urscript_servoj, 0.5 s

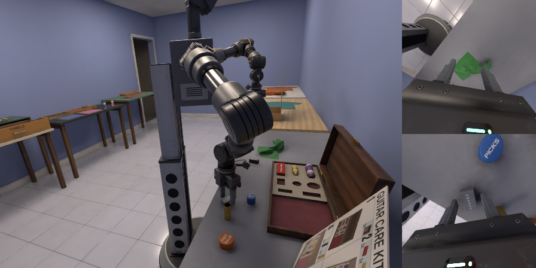R joints 47 64 -119 130 -35 -53 -82, 165 -354 27, 0 0 -100, 57 -82 0, 54. L joints 109 41 -125 132 -64 -4 101, 400 280 252, 1 0 -100, 97 26 0, 59. Torso joints 894. Base. Camera 125 -1067 546, -7 95 -32, 100 5 -6
servoj([0.8223, 1.1208, -2.0757, 2.2719, -0.6151, -0.9250, -1.4334]) # right
rq_move(131) # right
servoj([1.9020, 0.7070, -2.1805, 2.2970, -1.1137, -0.0651, 1.7619]) # left
rq_move(117) # left
set_torso([0.894])
set_base([0.000, 0.000, 0.0000])

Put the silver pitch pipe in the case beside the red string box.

servoj([0.8235, 1.1196, -2.0747, 2.2718, -0.6200, -0.9242, -1.4222]) # right
rq_move(253) # right
servoj([1.9019, 0.7074, -2.1806, 2.2965, -1.1137, -0.0649, 1.7609]) # left
set_base([0.000, 0.000, -0.0002])
